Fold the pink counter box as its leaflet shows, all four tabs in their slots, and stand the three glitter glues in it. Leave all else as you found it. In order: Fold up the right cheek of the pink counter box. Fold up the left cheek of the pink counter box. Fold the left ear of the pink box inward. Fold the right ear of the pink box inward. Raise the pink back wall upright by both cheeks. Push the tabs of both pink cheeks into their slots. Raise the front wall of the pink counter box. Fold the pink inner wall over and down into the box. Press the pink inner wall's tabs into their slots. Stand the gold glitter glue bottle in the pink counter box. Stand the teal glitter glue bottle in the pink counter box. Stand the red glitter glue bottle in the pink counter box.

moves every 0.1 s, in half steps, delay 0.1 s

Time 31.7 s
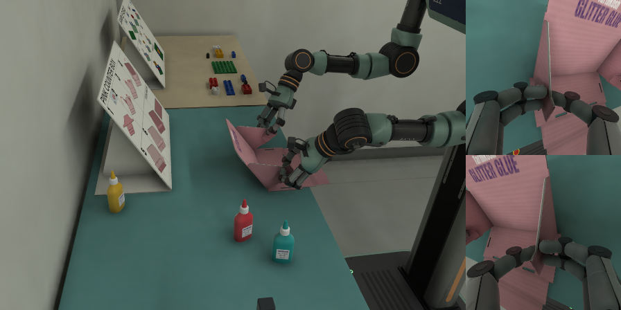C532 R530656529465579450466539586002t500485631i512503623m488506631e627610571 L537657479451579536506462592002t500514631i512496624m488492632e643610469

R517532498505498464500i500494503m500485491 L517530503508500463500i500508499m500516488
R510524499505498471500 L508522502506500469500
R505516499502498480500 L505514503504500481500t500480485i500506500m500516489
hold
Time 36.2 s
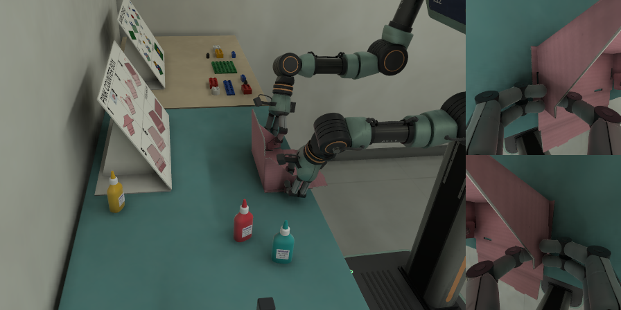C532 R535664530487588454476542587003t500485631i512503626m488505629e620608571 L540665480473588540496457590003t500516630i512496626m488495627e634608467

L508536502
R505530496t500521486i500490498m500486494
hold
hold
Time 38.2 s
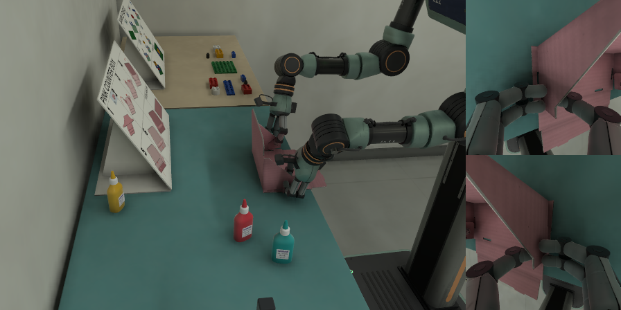C532 R535664529485588454479542588003t500484631i512503626m488505629e621609570 L540665480475588541498458591002t500516630i512496626m488496627e632607466

R507530495 L508532502
R507534495 L508538502
hold
R507532495i500491498m500487494
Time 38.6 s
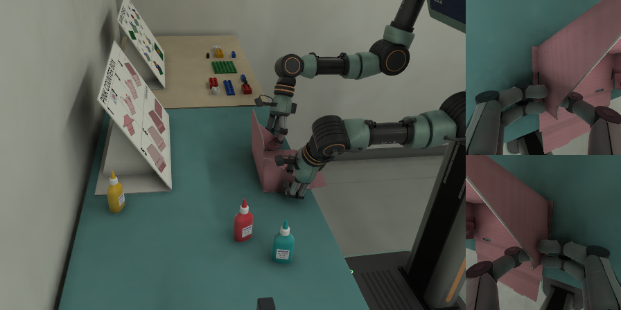C532 R535664529485587454478543588002t500484631i512502625m488504627e621609571 L539666480474587541499457590002t500516630i512497624m488497625e632607466

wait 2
R506516497501504494500 L504520500500502496500
R505502499 L500508500500504496500
R505498496500504496500 L498502499
R503496495 L500500500
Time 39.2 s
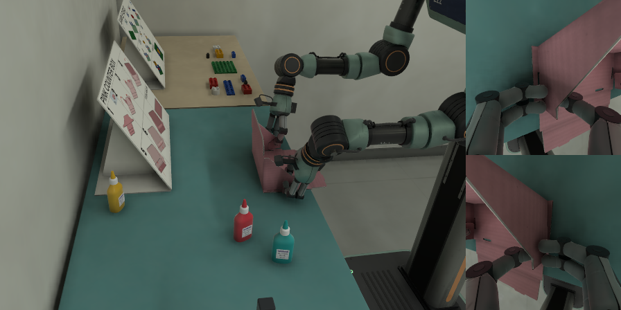C532 R535664530486588455480542588003t500484631i512502626m488505629e622609570 L539665480476588542499457590002t500516630i512497625m488496626e632607466

R501496494i500490495m500485491 L500500500
R501496494
hold
hold
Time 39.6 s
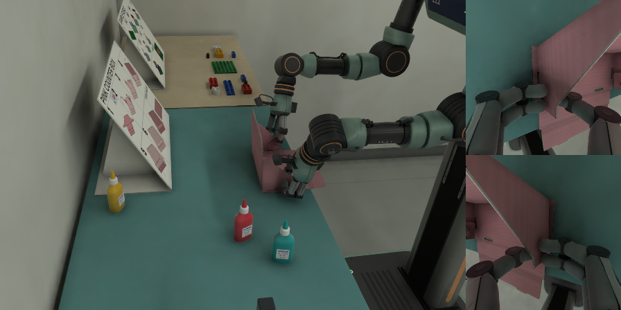C532 R535663529486588455481542589003t500484632i512503627m488505630e622609569 L539665479476588541499457591002t500516631i512496627m488496627e631607466

hold
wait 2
R501502498
hold
hold
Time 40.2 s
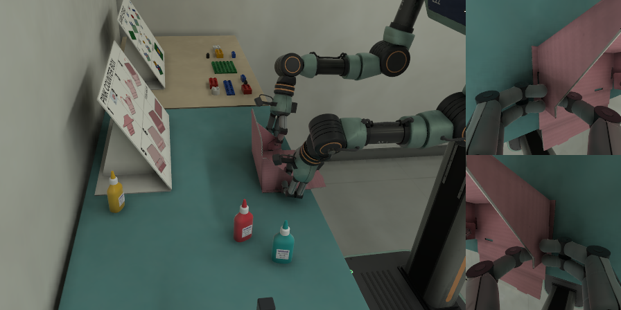C532 R535663528486588455481542589003t500484632i512503627m488505630e622609569 L539665479476588541499458591002t500516631i512496627m488496628e631607466

hold
R502498497498504499500 L503502499503502499500
R502498497498506499500 L503502499503504499500
R502500497
hold
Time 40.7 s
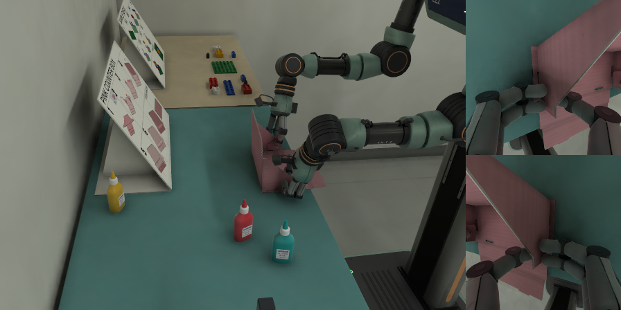C532 R535663528484588455483542589003t500484632i512503627m488505630e623609569 L539665479477588542501457590002t500516631i512496627m488496628e631607465

R503502499 L502506501
R503504499 L502508501
R503506499 L504510500
R503508499 L504512500t500479485i500510495m500513493
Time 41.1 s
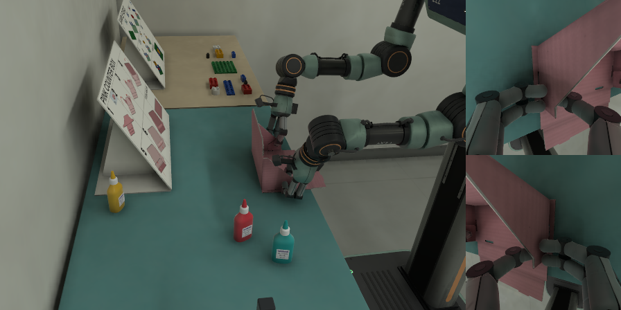C532 R536664528484588455483543589003t500484632i512503627m488505630e623609569 L539665479477588542501457590002t500516631i512496626m488496628e631607465

R503508499
hold
hold
hold
R503510499 L504514500
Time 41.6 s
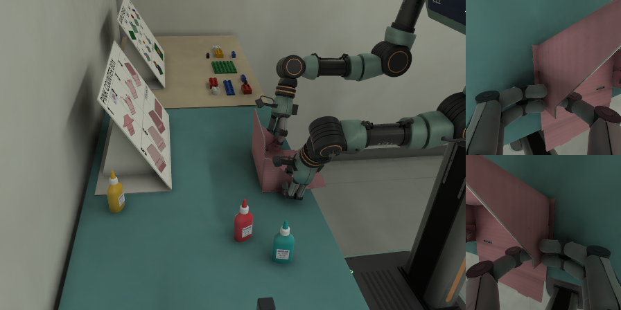C532 R536664528484588455483543589003t500484632i512503626m488505630e623609569 L539666479477588542501457590002t500516631i512496626m488496628e631607465

R504514500t500521485m500485490 L506518501
R504518500 L506520501
R504520500 L506524501
R504520500 Lt500479486i500509497
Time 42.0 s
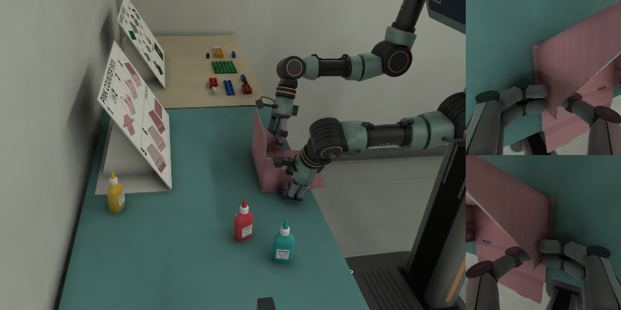C532 R536665528483587454483543589002t500484631i512503625m488504629e623609569 L539666479476587542502457590002t500516631i512497625m488496627e631607465

Ri500490497 Li500508498m500511495
L506522501500500496500
Rt500521485m500486493
R505516499t500517489i500493498m500490495 L506520501t500483490i500506499m500509497
R506506494t500506497i500497500m500496499 L503510506t500494497i500502500m500503499
R505496487500498496500t500499500i500501500m500501500 L500498512t500501500i500499500m500499500
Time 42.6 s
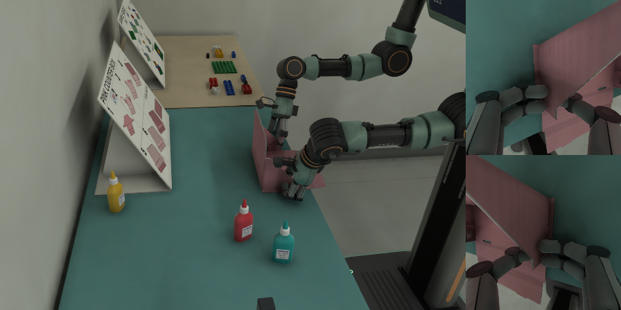C532 R536665528483587454483543589003t500484631i512503625m488504629e623609569 L539666479476588542502457590002t500516631i512497625m488496627e631607465

R505494487t500498500i500502500m500502500 L499496513t500502500i500498500m500498500
R506494490498498499500t500499500i500499500m500500499 L502498513t500501500i500500501m500501500
R514494492497498501500t500499499i500499500m500500499 L511496513503500499500t500502499i500500501m500499500
R524496491496498500500t500495499i500506502m500508500 L523496516504500500500t500506499i500493502m500492501
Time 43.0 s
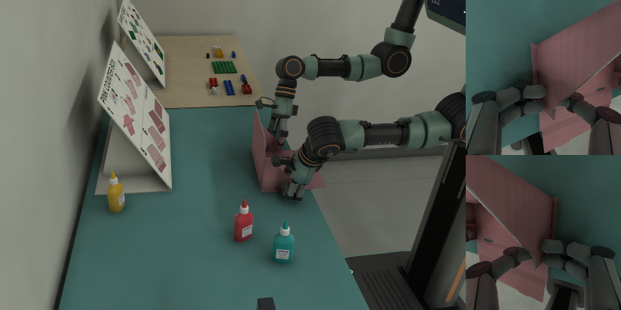C532 R536665527485588455483543589008t500482632i512506626m488507630e624609568 L539666480477588542501457590007t500518631i512494625m488494627e631607466

R535494488491500499500t500487499i500517503m500516500 L535496520509500501500t500512499i500483504m500483502
R541492489491500499500t500487499i500519504m500520500 L539494520511500502500t500512500i500480505m500481503
R533476496489500498500t500495500i500517504m500511501 L531476511512500503500t500505500i500483504m500487502
R518460501487500499500t500503499i500505502m500503501 L521462503513500501500t500497500i500495502m500491502
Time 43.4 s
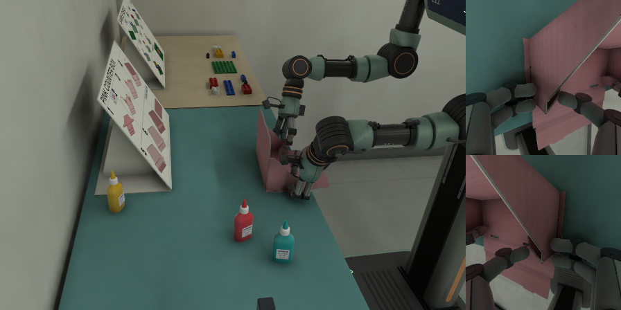C532 R543663525486585450483548586037t500470631i512523629m488524630e630610568 L545664483477585547501452588036t500530630i512477630m488477629e638609467

R507470504t500505499i500499501 L509470501t500495499i500501500m500498501
R503488502 L504488500i500503500m500502500
Ri500498500 Li500502500m500503500
Rt500501500 Lt500499500
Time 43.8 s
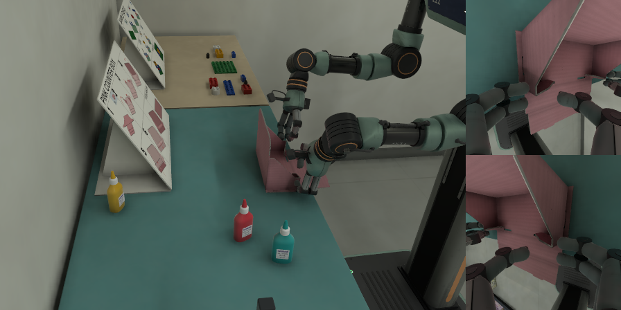C532 R544658525486583446483552584033t500474630i512525631m488524631e631610570 L547660483477583551501448585034t500526629i512475630m488474631e639609466

hold
Lm500501500
L503498499
L503498499
L503498499
hold
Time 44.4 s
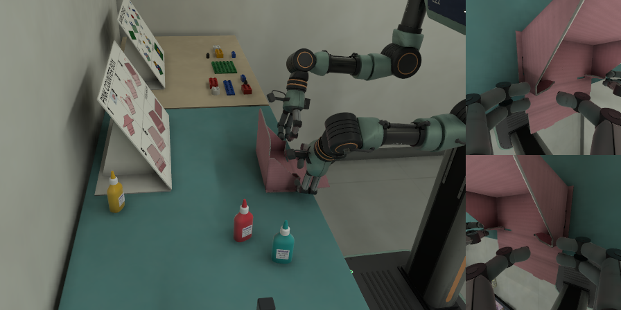C532 R544658525486583446483552584032t500475630i512524631m488524631e631610570 L547660483477583551501448585032t500525629i512476631m488476630e640609465

hold
R501476505497482512500 L506496501t500506500i500495500m500495500
R499452509495464525500 L512492500499504502500
R497428512492448537500 L518490501493524517500
R493416512492440546500 L520488502486546533500m500498500
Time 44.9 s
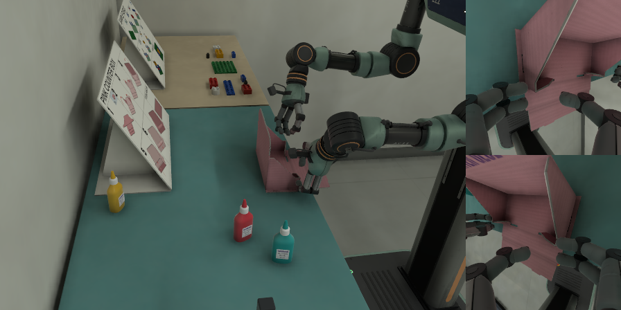C532 R544650526486579440457550576032t500475630i512524631m488524631e631611574 L549658483476583551509450586041t500530629i512471631m488472631e642610466

R487408511492432551500 L520488502481560542500
R480408507490430550500 L519486499480564544500
R471412502490432550500 L520488498478566543500
R461418496490432550500 L519488495479566545500
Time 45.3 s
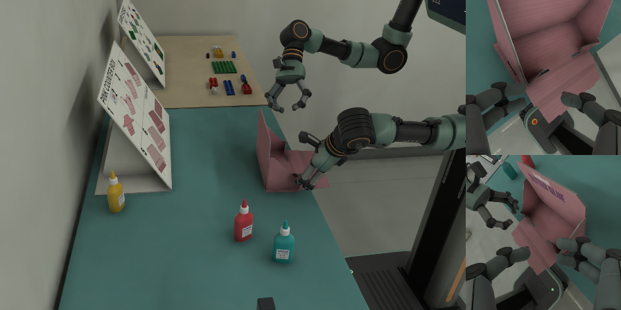C532 R540630528491570429413529540032t500475630i512524631m488524631e621609582 L553656483473583550559473576043t500531629i512471631m488471631e647611467

R448436482491432548500 L516490493479564545500
R436454468491434548500 L514490487479566545500
R441494454494454534500 L507494483480566544500
R451526449495474520500 L500498479479566545500
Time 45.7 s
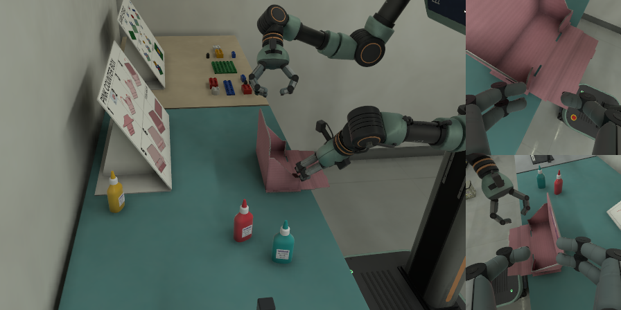C532 R528622522503565424400500497032t500475630i512524631m488524631e603603578 L555654481470581550591507541043t500531629i512471631m488471631e651611464

R471542458 L495502481479566545500
R490536473500498504500 L493504484480562544500
R502520489 L493502489482552536500
R503506499 L495500493488536525500
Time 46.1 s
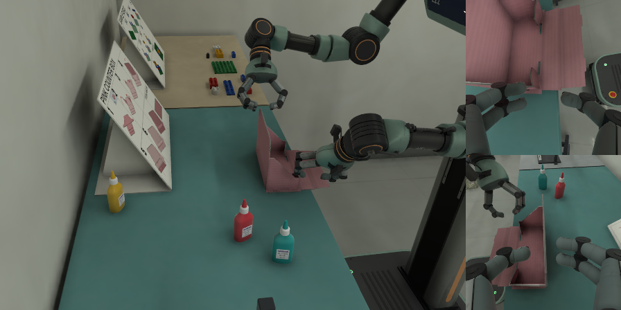C532 R524629515504564423400496492032t500475630i512524631m488524631e600601573 L553655477468580552592539497043t500531629i512471631m488471631e651611460

L498498496495520513500
hold
hold
R503498499
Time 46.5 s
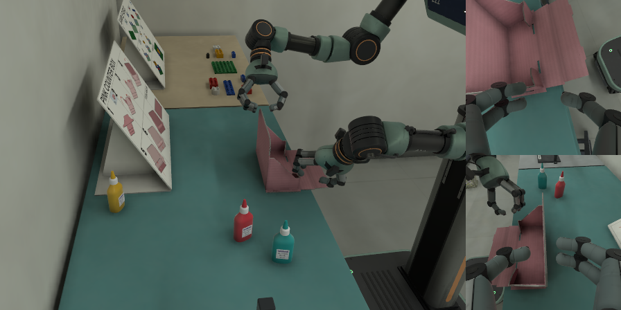C532 R524629515503564423400496492032t500475630i512524631m488524631e600601573 L553655477469579553589544488043t500531629i512471631m488471631e650611459

hold
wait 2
R502496501 L502500501
hold
L502498501499500502500
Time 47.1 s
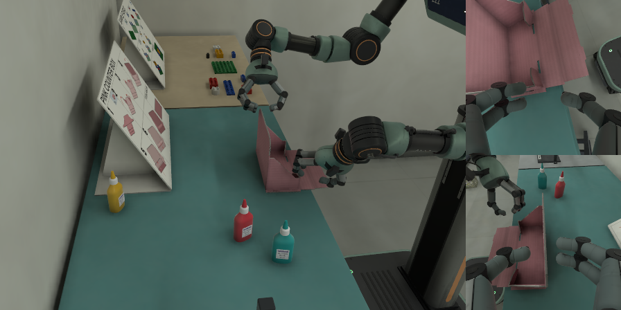C532 R524629515503564423400496492032t500475630i512524631m488524631e600601573 L553655477469579553589544488043t500531629i512471631m488471631e650611459

hold
hold
R504510489
R505522475t500503500i500497500m500497500
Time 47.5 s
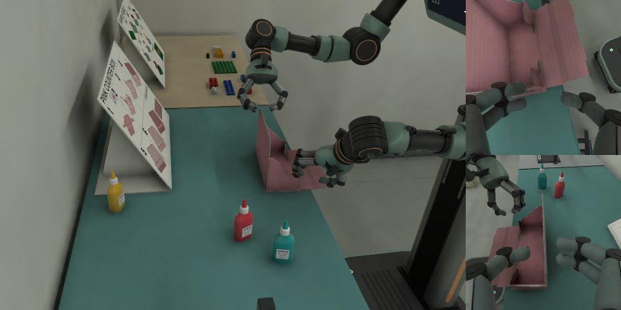C532 R524630514503564423400496492032t500475630i512524631m488524631e600601573 L553655477468579552589544488043t500531629i512471631m488471631e650611459

R505530464t500503499i500497499m500497499
R504530461t500502500i500497500m500497500
R503524467t500503500i500495500m500495500
R502514480t500503500
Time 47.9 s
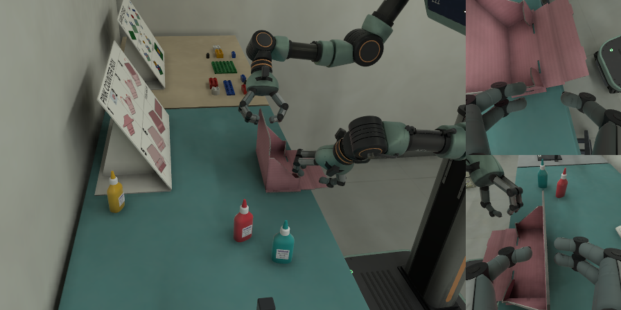C532 R524636507504564423400496492025t500478629i512520630m488520630e600600568 L553655477468579552589544488043t500531629i512471631m488471631e650611459

R502506492t500503500i500495500m500495500
R504500498t500503500
Rt500503500
Rt500504500i500495500m500495500
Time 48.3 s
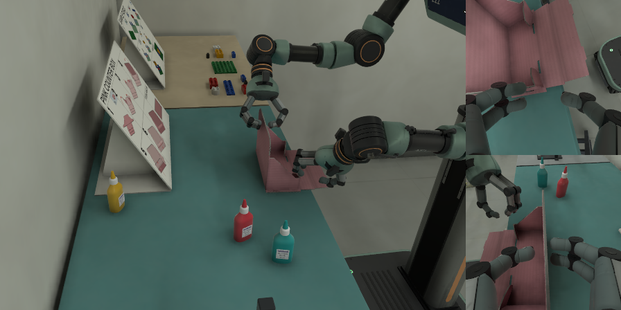C532 R524637506503564423400496492017t500482630i512516630m488516630e601600567 L553655477468579552589544488043t500531629i512471631m488471631e650611459

Rt500504500
Rt500504500i500495500m500495500
Rt500504500i500495500m500495500
Rt500504500i500495500m500495500
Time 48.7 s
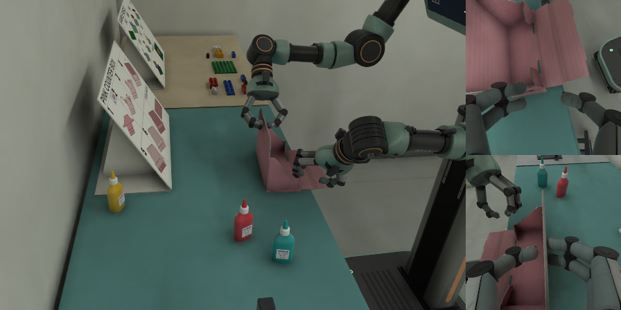C532 R524637506503564423400496492007t500486630i512510631m488510631e601600567 L553655477468579552589544488043t500531629i512471631m488471631e650611459

Rt500504500i500495500m500495500
Rt500504500i500495500m500496500
Rt500500499i500499500m500499500
Rt500506495i500495496m500495496
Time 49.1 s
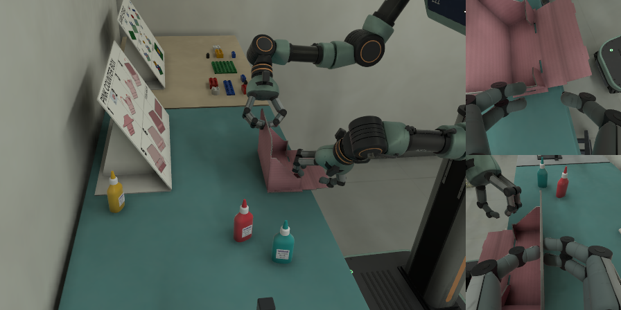C532 R524637506503564423400496492000t500489630i512507631m488506631e601600567 L553655477468579552589544488043t500531629i512471631m488471631e650611459

R502498501t500513490i500490493m500490493
R500498500t500517488i500487491m500487491
R492498491500506500500t500515489
R481498477500510500500t500516489i500487492m500486492
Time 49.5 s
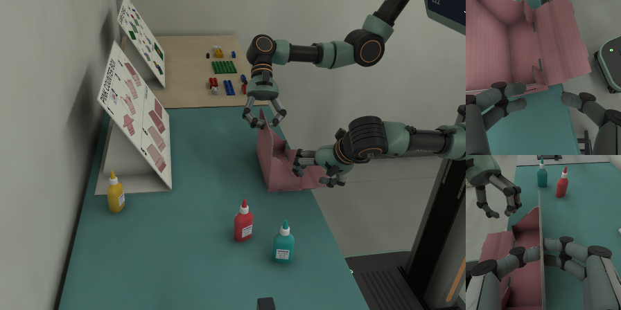C532 R523637505502564423400496494000t500491628i512506630m488506630e600600566 L553655477468579552589544488043t500531629i512471631m488471631e650611459

R469498466500514500500
R461498459500518500500
R459496455500520500500
R460496456500520500500
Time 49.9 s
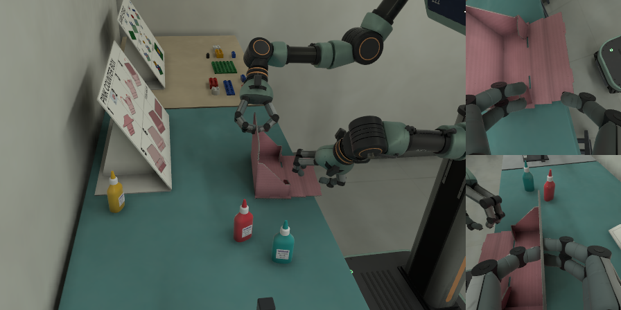C532 R515637497494564423400497505000t500491629i512506630m488505630e596597561 L553655477468579552589544488043t500531629i512471631m488471631e650611459

R470498464499516502500
R479498476499510502500 L502500501
R492502491500506500500 L496512502
R497504498 L489524503
